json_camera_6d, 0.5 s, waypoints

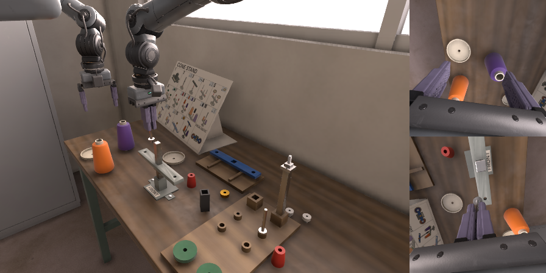R -165 -34 797, 0 89 46, -77 29 -57, 7. L -379 -115 966, -1 89 46, 87 -22 44, 94. Base. Camera 528, 1 -89 -46
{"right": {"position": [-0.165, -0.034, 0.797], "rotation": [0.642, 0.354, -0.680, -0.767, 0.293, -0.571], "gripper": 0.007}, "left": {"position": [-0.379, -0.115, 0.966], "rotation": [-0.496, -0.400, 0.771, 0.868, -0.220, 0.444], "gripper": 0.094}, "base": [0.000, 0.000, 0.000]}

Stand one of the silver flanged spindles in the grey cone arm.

{"right": {"position": [-0.191, -0.019, 0.812], "rotation": [0.641, 0.353, -0.681, -0.767, 0.291, -0.571], "gripper": 0.000}, "left": {"position": [-0.379, -0.116, 0.965], "rotation": [-0.488, -0.403, 0.774, 0.873, -0.218, 0.437], "gripper": 0.094}, "base": [0.000, 0.000, 0.000]}
